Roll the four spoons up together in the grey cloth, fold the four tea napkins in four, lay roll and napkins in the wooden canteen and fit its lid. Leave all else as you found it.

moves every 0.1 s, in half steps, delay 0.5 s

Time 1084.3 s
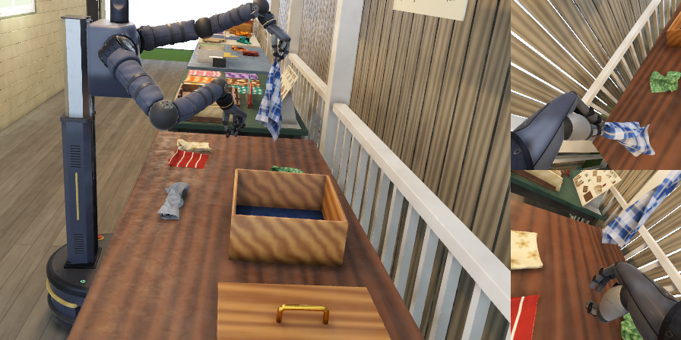C519 R489640753500600501562500579023t515528624i524566625m507566625r490540566l478539559e436605664 L531571807500600500408500539000t513465627i522454624m505452626r490457556l478458551e448551860

R532490507526516519500
R532490507526516519500
R533490506526516519500
R533492506526516519500
R532492504526516519500
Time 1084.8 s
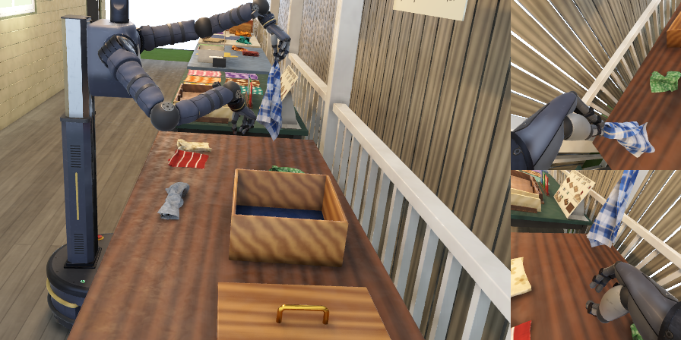C519 R497637755485596524572495569023t515528624i524566625m507566625r490540566l478539559e436606666 L531571807500600500408500539000t513465627i522453624m505452626r490457556l478458551e448551860

R532492507527516517500
R532492507524516517500
R530492508524516517500
R530492508526516519500
R530494511526516519500
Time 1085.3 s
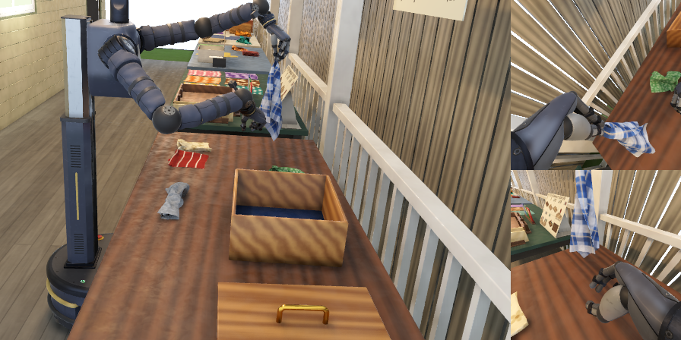C519 R506634758474583550583493555023t515528624i524566625m507566625r490540566l478539559e437610670 L531571807500600500408500539000t513465627i522453624m505452626r490457556l478458551e448551860

R530494515526516519500
R528496522527516517500
R527498530526514516500
R525500539526514516500
R524502544527514513500
